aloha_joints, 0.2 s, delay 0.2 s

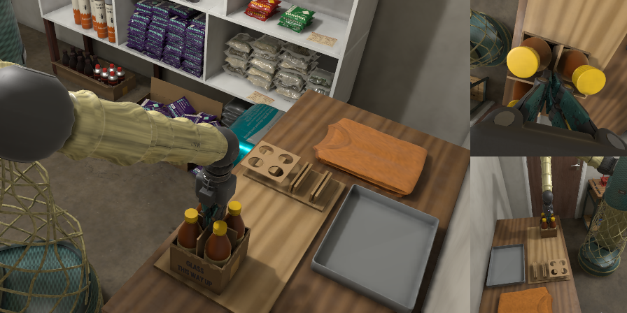R joints 135 60 17 117 -83 -53 -5, 603 -442 186, 0 0 -100, 72 -70 0, 3. Torso joints 807. Camera 377 -1167 1051, 26 71 -66, 96 -27 9
[2.359, 1.044, 0.301, 2.035, -1.446, -0.929, -0.092, 0.03, 0.807]

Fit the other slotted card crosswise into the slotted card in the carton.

[2.357, 1.043, 0.301, 2.034, -1.446, -0.929, -0.092, 0.12, 0.807]
